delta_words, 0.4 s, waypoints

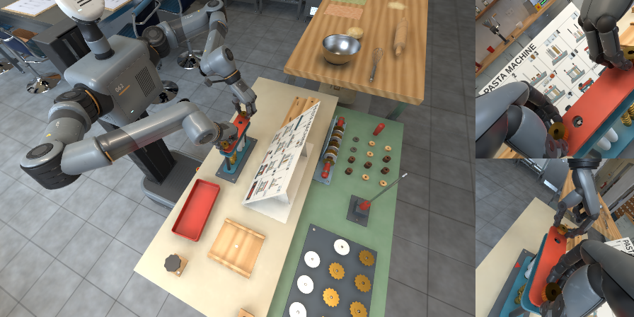R -80 640 473, -1 100 0, 59 1 80, 24, tips 17 22 124, 25 63 125, 6 63 125, -13 40 66. L -7 640 622, 0 100 0, -79 0 61, 21, tips 17 -26 123, 25 -65 125, 6 -62 124, -14 -43 56. Base. Camera 857, -4 85 53, 100 5 0

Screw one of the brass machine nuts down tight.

R right 1 down 1 near 1 cw 35 close 18t501515497i499493498m500493496r500500496 L left 2 away 1 cw 38 close 14t501488497i500506498m500506498r500500500 B500500500
